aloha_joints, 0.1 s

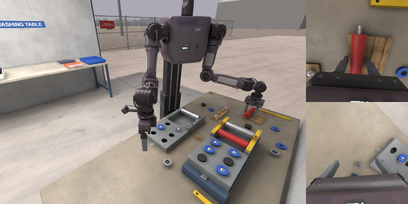R joints 14 8 17 91 13 -107 81, 490 -393 166, 0 0 -100, -93 38 0, 110. L joints -4 -4 44 93 1 -88 67, 323 469 31, 0 0 -100, 93 38 0, 52. Torso joints 915. Base. Camera 961 -511 619, -84 27 -48, 31 95 0
[-0.065, -0.072, 0.772, 1.627, 0.024, -1.532, 1.162, 0.47, 0.240, 0.142, 0.295, 1.589, 0.224, -1.866, 1.422, 1.00, 0.915, 0.000, 0.000, 0.000]

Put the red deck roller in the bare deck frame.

[-0.065, -0.071, 0.771, 1.625, 0.021, -1.531, 1.157, 0.25, 0.240, 0.142, 0.295, 1.588, 0.224, -1.866, 1.422, 1.00, 0.915, 0.000, 0.000, 0.000]
